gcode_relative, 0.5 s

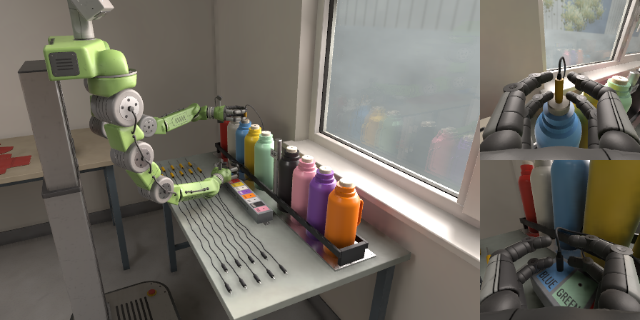R 595 174 81, 70 72 -2, 72 -70 -1, 22, tips 18 -19 131, 18 19 130, -18 19 131, -18 -19 131. L 716 259 311, 86 -51 -1, -51 -86 0, 21, tips 19 19 147, 18 -19 146, -18 -18 147, -18 18 147. Base. Camera -20 -1279 791, 39 83 -39, 91 -42 -1

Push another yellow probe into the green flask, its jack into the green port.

T1 G91 G1 X-25.9 Y-45.8 Z16.3 A-2.8 B1.0 C1.0 S19.5
T1 M100 (thumb) 0.0 0.9 -0.5
T2 G91 G1 X-49.4 Y21.8 Z5.9 A0.1 B0.3 C-2.8 S20.8
